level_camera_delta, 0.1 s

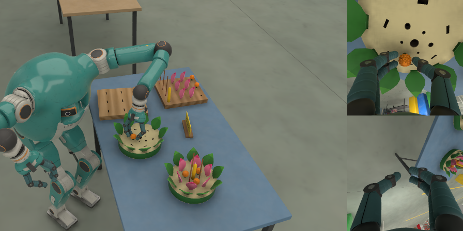R -368 1012 800, 40 91 9, 70 -37 61, 17, tips 0 -18 146, 12 16 146, -12 17 146. L -103 1196 1244, -12 97 -19, 85 0 -52, 29, tips 0 24 145, 12 -22 147, -12 -23 146. Base. Camera 2024, 5 65 76, 100 -8 0

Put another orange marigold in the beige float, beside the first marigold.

R500500500500500500501t500501500i500500500m500500500 L500500500500500500504t500502500i500497500m500499500 B500500500
